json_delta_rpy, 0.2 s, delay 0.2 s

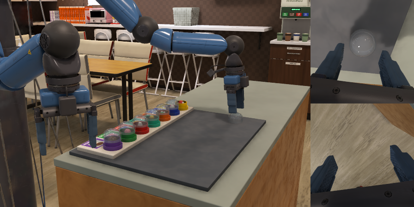R 515 -251 940, 0 0 -100, 56 83 0, 94. L 623 457 866, 11 0 -99, -1 100 0, 63. Base. Camera 1063 -728 1226, -54 80 -27, 83 56 -1

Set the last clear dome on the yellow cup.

{"left": {"position": {"x": 0.2, "y": -0.3, "z": -18.2}, "rotation": {"roll": -0.4, "pitch": 0.3, "yaw": 0.5}}}
